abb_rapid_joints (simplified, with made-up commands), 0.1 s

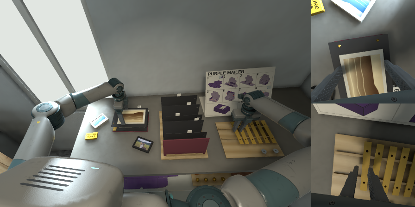R joints 86 80 -103 90 89 -73 17, 505 -629 56, 0 0 -100, -11 -99 0, 26. L joints 86 10 -99 65 89 -79 -44, 716 29 66, 0 1 -100, 99 -16 0, 114. Torso joints 733. Base. Camera 19 -142 907, 67 -3 -74, -12 -99 -6
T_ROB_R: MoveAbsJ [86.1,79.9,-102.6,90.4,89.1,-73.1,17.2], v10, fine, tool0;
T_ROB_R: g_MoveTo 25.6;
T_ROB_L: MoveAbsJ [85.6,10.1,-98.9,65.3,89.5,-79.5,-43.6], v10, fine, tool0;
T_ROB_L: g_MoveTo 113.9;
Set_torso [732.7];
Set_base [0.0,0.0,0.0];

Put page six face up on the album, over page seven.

T_ROB_R: MoveAbsJ [86.0,79.8,-102.6,90.4,89.1,-73.0,17.2], v10, fine, tool0;
T_ROB_L: MoveAbsJ [84.0,9.6,-100.2,64.0,89.0,-77.4,-44.2], v80, fine, tool0;
T_ROB_L: g_MoveTo 100.9;
Set_base [-0.1,-0.1,0.0];
